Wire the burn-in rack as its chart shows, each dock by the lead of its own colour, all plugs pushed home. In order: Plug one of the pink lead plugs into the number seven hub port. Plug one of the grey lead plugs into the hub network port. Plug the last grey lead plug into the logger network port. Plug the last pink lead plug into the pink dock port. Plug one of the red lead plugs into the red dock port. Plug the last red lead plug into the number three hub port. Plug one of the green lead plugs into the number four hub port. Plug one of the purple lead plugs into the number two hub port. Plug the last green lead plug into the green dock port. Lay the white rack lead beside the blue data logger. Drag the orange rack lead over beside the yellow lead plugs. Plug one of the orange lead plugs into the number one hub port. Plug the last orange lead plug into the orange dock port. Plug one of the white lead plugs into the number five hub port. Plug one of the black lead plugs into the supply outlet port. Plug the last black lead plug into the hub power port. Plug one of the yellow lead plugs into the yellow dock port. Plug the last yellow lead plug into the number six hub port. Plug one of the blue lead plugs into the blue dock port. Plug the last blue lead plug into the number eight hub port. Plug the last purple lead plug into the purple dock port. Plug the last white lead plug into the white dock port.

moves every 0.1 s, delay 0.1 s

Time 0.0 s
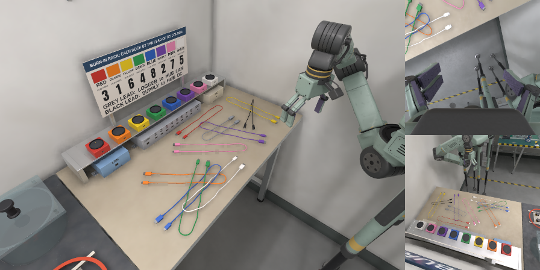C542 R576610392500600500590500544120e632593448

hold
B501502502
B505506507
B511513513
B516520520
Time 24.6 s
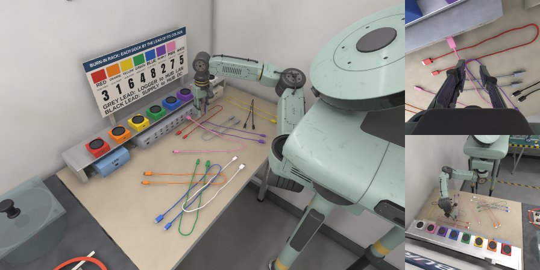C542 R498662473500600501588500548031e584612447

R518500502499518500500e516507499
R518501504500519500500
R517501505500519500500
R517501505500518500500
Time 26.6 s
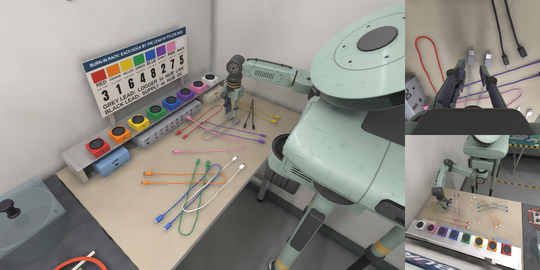C542 R533669479500600500572501431031e612615436

hold
hold
R498502501500501500500
R497505501
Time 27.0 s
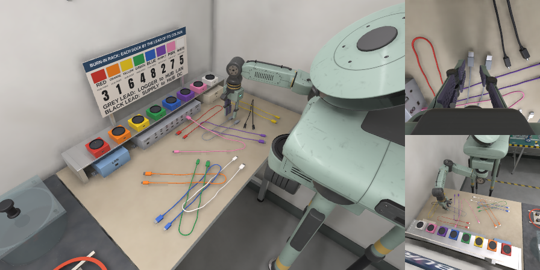C542 R533670479500600500572500431031e613616436

R496508501500501500500e496500502
R496510500500502500500
R497511500
R499511500
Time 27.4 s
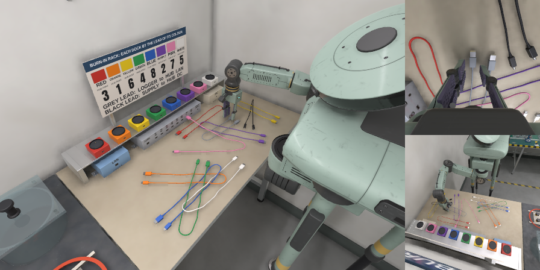C542 R532673479500600500571500429031e611616437

R500509501
R501507501
hold
hold
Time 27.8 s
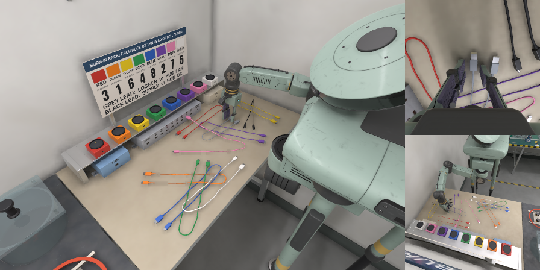C542 R531677480500600500571500429031e612618438

hold
R500500500500500500477
hold
hold
hold
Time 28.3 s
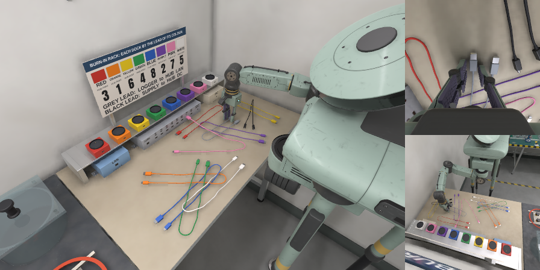C542 R531678480500600500571500429020e612618437

hold
hold
hold
hold
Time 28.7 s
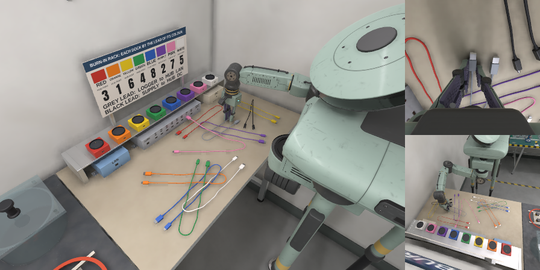C542 R531678480500600500571500429014e612618438

hold
hold
R503492503
R506484508
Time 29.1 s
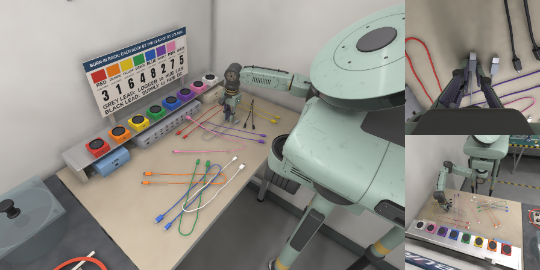C542 R532677480500600500571500429014e612618438

R510478514500499500500
R513476519500498499500e497490498
R516477525500497499500
R517480529500496500500
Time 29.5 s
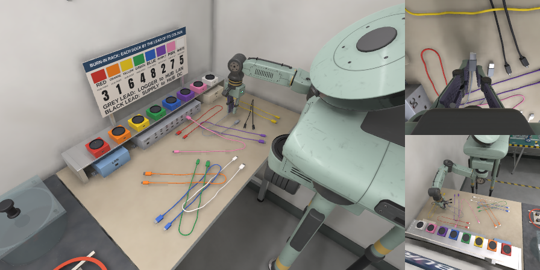C542 R536668486500600500572500430014e612616437

R517483532500495500500
R517484533500494500500e491497504
R517486532501494500500
R517485530501494499500
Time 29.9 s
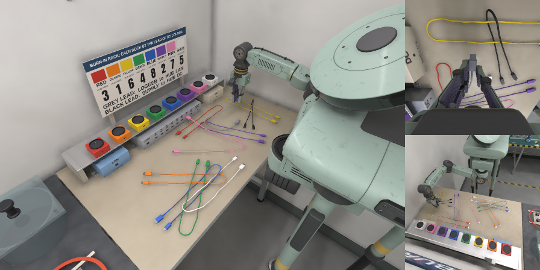C542 R544661500499600499577500436014e609615438

R515480527501491499500
R511473523501489500500
R505468516501487500500e482487503
R499464510500485499500
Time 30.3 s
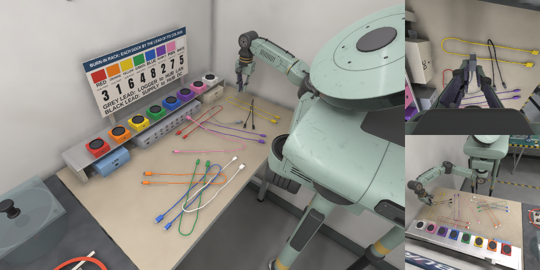C542 R550651510499600500585500447014e604614440

R495462504500484499500
R495463500501485500500
R496470498501487500500
R497480498500491500500
